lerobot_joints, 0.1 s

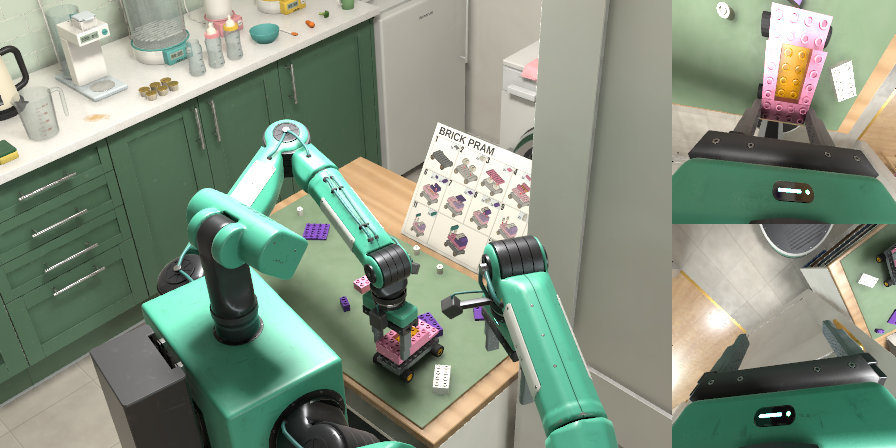R joints 133 65 -92 125 -52 108 -96, 363 -293 352, 0 0 -100, 30 96 0, 110. L joints 106 32 -109 128 95 -74 -76, 407 89 85, -1 0 -100, 19 -98 0, 62. Torso joints 644. Base. Camera -309 -966 1314, 41 70 -58, 83 -55 -8
{"right_j1.pos": 133.4, "right_j2.pos": 64.9, "right_j3.pos": -92.2, "right_j4.pos": 125.4, "right_j5.pos": -52.4, "right_j6.pos": 108.3, "right_j7.pos": -96.4, "right_grip.pos": 100, "left_j1.pos": 106.3, "left_j2.pos": 32.2, "left_j3.pos": -108.9, "left_j4.pos": 128.3, "left_j5.pos": 95.3, "left_j6.pos": -73.5, "left_j7.pos": -75.8, "left_grip.pos": 57, "t1.pos": 644.1, "forward.pos": 0.0, "left.pos": 0.0, "turn_left.pos": 0.0}

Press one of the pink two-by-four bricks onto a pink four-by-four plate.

{"right_j1.pos": 133.5, "right_j2.pos": 64.9, "right_j3.pos": -92.1, "right_j4.pos": 125.3, "right_j5.pos": -52.2, "right_j6.pos": 108.5, "right_j7.pos": -96.4, "right_grip.pos": 100, "left_j1.pos": 107.0, "left_j2.pos": 32.0, "left_j3.pos": -109.3, "left_j4.pos": 128.5, "left_j5.pos": 95.6, "left_j6.pos": -73.1, "left_j7.pos": -75.7, "left_grip.pos": 70, "t1.pos": 643.1, "forward.pos": 0.1, "left.pos": -0.1, "turn_left.pos": 0.0}
